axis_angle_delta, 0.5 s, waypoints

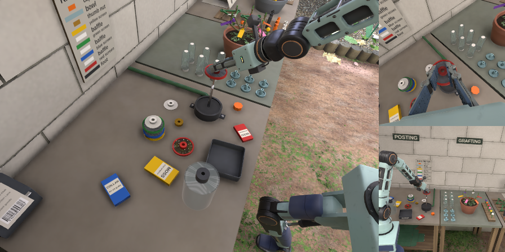R 524 -322 230, 60 -39 -70, -54 -84 0, 24. Base. Camera 468 301 666, 13 -62 -78, -95 -30 8

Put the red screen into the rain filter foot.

position: 0.2 0.0 -0.9; gripper: 1.5
base: 0.0 0.0 0.0
